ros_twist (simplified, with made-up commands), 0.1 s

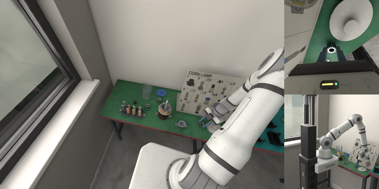R 437 -128 777, -23 27 -93, -78 -63 1, 32. Base. Camera -5 172 1547, 58 18 -80, 30 -95 0

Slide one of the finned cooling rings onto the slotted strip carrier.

twist: {linear: {x: -0.001, y: 0.005, z: 0.059}, angular: {x: 0.00, y: 0.00, z: 0.00}}
gripper: {position: 0.000}
cmd_vel: {linear: {x: 0.000, y: 0.000}, angular: {z: 0.00}}
